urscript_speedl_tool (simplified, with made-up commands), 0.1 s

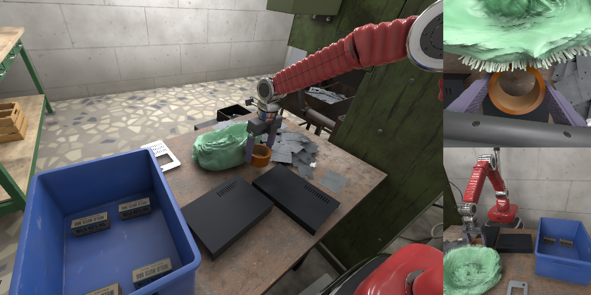R 181 516 648, 0 100 0, 83 0 56, 93. Camera 593, 4 60 80, 100 -7 0

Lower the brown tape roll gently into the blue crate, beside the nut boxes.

speedl(in_tool([-0.012, -0.103, -0.207, 0.00, 0.00, 0.00]), a=5)
rq_move(89)
